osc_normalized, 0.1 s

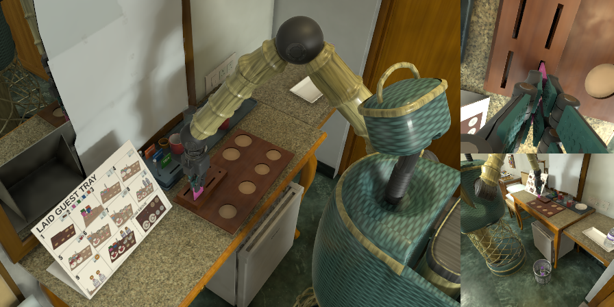R 654 62 867, -1 0 -100, -99 -12 1, 4. Base. Camera -113 799 2178, 44 -52 -74, -76 -65 0

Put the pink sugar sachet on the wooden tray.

[0.000, -0.002, -0.036, 0.000, 0.000, 0.000, 1.00, 0.000, 0.000, 0.000]
